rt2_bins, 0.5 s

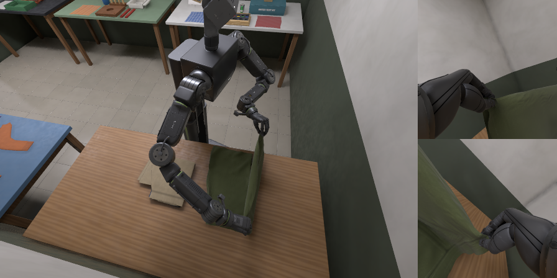R 499 -526 153, 28 7 -96, 92 24 29, 0, tips 12 29 104, 19 40 105, 4 40 106, -11 39 102, -23 40 92. L 399 -116 266, 53 -57 -63, -71 10 -70, 0, tips 12 -30 105, 17 -41 105, 3 -40 106, -11 -38 103, -23 -40 92. Base. Camera 466 -726 1045, -31 48 -82, 87 49 -4

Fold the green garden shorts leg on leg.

0 128 128 133 128 127 128 255 128 128 128 128 128 128 128 128 128 128 128 128 128 128 128 122 127 135 127 125 124 255 128 128 128 128 128 128 128 128 128 128 128 128 128 128 128 128 128 128
